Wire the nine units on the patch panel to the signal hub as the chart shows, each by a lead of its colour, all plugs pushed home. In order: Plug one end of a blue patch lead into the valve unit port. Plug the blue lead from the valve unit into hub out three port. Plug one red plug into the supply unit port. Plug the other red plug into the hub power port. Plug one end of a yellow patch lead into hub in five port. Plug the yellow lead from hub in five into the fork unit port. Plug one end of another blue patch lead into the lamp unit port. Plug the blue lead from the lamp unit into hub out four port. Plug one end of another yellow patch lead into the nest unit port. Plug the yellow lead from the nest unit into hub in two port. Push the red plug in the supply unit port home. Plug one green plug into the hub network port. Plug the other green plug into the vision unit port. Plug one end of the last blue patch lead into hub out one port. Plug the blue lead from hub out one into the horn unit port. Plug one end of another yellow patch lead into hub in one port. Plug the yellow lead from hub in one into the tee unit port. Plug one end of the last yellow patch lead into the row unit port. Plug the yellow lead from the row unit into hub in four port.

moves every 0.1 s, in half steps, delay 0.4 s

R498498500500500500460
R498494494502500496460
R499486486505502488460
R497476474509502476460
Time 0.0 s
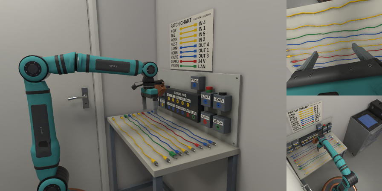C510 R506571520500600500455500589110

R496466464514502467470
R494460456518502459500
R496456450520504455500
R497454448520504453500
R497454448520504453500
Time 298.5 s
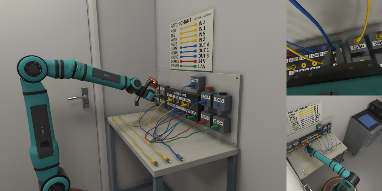C510 R528574571574560529463500593012

R524502509
R520498507
R520496507
R520498507
R520498507
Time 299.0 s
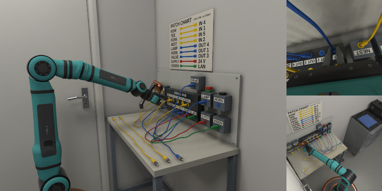C510 R535579574574561529463500593012

R518498505
hold
hold
hold
hold
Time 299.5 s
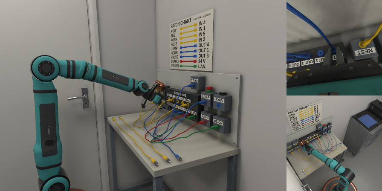C510 R538579575574561529463500593012

hold
hold
R506498502
R502498500
R498498498
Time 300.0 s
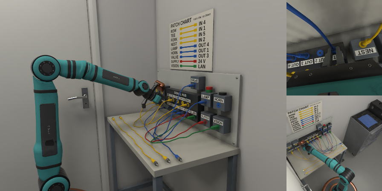C510 R538579575573561529463500593012

R496498498
R494498496
hold
hold
hold
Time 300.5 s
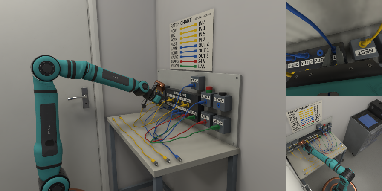C510 R538579575574561529463500593012

hold
hold
hold
hold
hold
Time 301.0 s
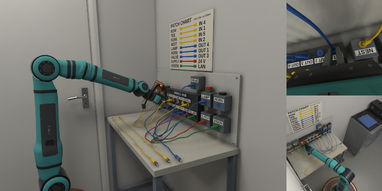C510 R538579575574560530463500593012

hold
hold
hold
hold
hold
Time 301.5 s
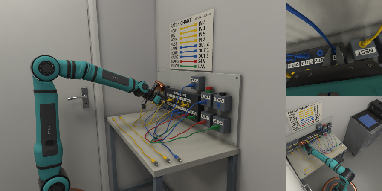C510 R538579575574560530463500593012

hold
hold
hold
hold
hold
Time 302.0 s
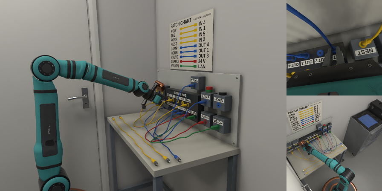C510 R538579575574560530463500593012

hold
hold
hold
hold
hold
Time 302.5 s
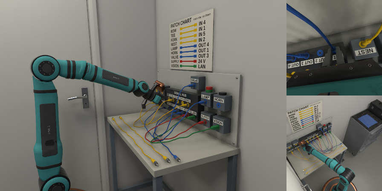C510 R538579575574560530463500593012

hold
hold
hold
hold
hold
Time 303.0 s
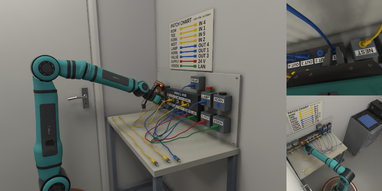C510 R538579575574560530463500593012

hold
hold
hold
hold
hold
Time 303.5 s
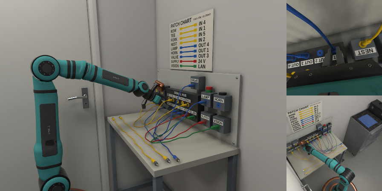C510 R538579575574560530463500593012

hold
hold
hold
hold
hold
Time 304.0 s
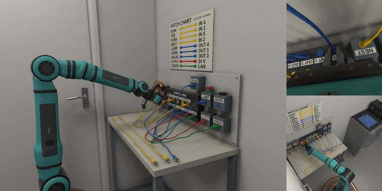C510 R538579575574560530463500593012

hold
hold
hold
hold
hold
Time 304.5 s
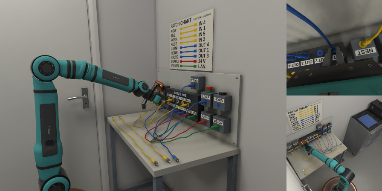C510 R538579575574560530463500593012

hold
hold
hold
hold
hold
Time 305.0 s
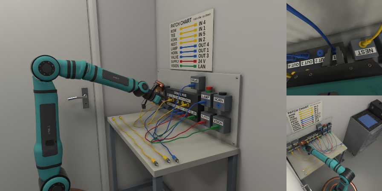C510 R538579575574560530463500593012

hold
hold
hold
hold
hold
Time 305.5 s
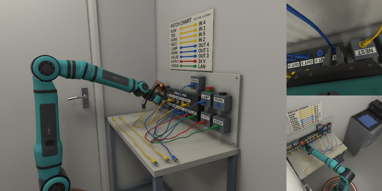C510 R538579575574560530463500593012

hold
hold
hold
hold
hold
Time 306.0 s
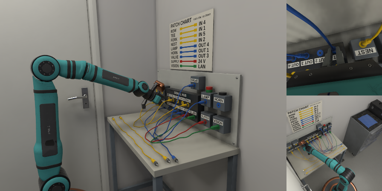C510 R538579575574560530463500593012

hold
hold
hold
hold
hold
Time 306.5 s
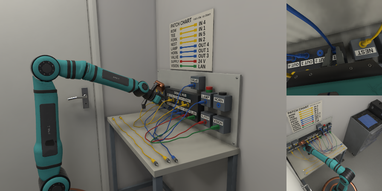C510 R538579575574560530463500593012

hold
hold
hold
hold
hold
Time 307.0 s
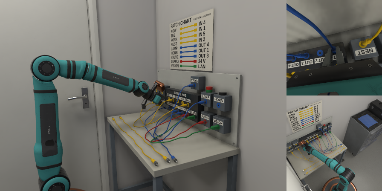C510 R538579575574560530463500593012

hold
hold
hold
hold
hold
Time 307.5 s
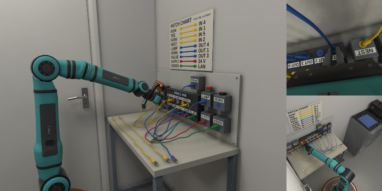C510 R538579575574560530463500593012

hold
hold
hold
hold
hold
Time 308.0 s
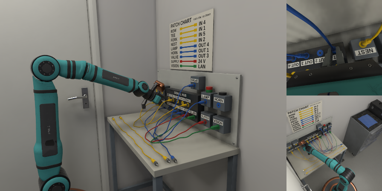C510 R538579575574560530463500593012

hold
hold
hold
hold
hold
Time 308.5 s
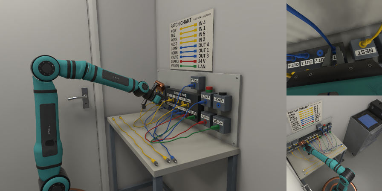C510 R538579575574560530463500593012

hold
hold
hold
hold
hold
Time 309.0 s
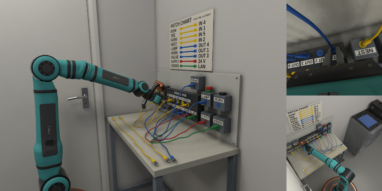C510 R538579575574560530463500593012

hold
hold
hold
hold
hold
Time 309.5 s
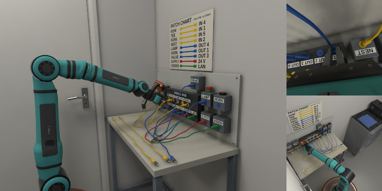C510 R538579575574560530463500593012

hold
hold
hold
hold
hold
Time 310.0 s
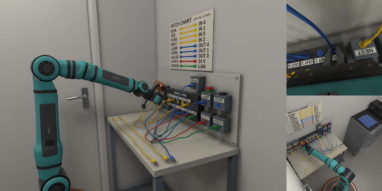C510 R538579575574560530463500593012

hold
hold
hold
hold
hold
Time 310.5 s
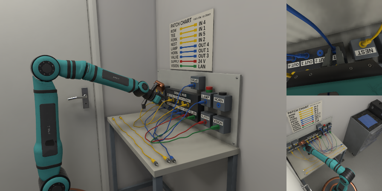C510 R538579575574560530463500593012

hold
R494498498500500502514
R494498498500500502510
hold
R498498498
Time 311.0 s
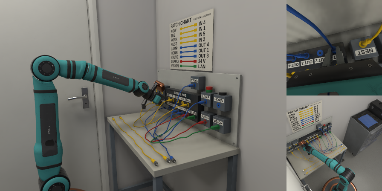C510 R538579575574560530463500593012

R496492498
R482470491500500498500
R463444482502502496500
R436418467502502494500
R414406452502506494500
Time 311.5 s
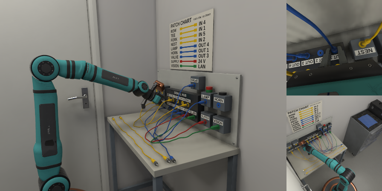C510 R537579575574561530463500593022

R397410433500512496500
R388420418500518498500
R384432408500524500500
R385440400500524500500
R389444392500526500500
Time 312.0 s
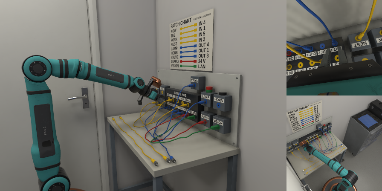C510 R528568570576559529464500593022

R398452383500526500500
R414462370500528500500
R433472361498530500500
R457484358498538502500
R477494357498546502500
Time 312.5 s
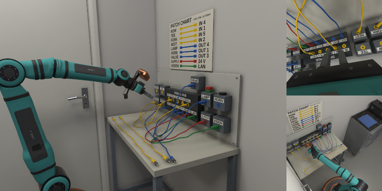C510 R508556552579558518478500597022

R497504352498554502500
R512512344498556500500
R526516339498556500500
R534522335498554500500
R538524334498554500500
